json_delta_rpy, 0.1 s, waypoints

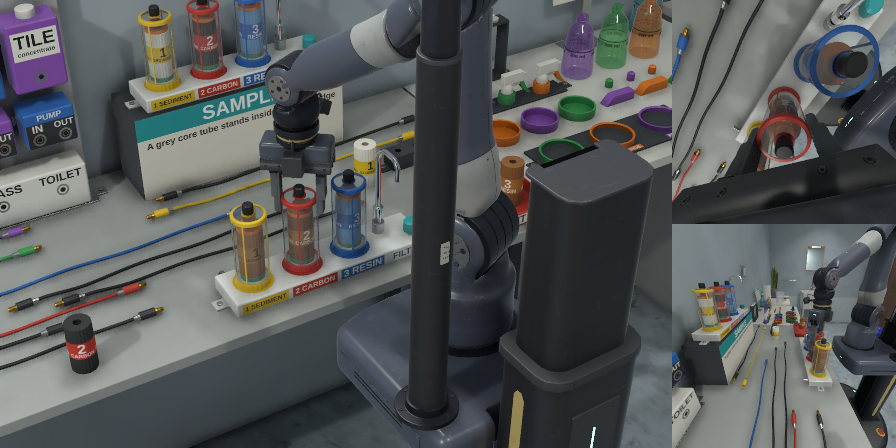R 338 125 946, 0 0 -100, -65 -76 0, 57. Base. Camera -965 821 1949, 70 -41 -58, -52 -86 -2

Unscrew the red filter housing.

{"arm": {"position": {"x": -0.4, "y": 0.7, "z": -0.2}, "rotation": {"roll": 0.0, "pitch": 0.0, "yaw": 39.1}, "grip": 0.43}, "base": {"forward": -0.2, "left": 0.0, "turn_left": 0.0}}
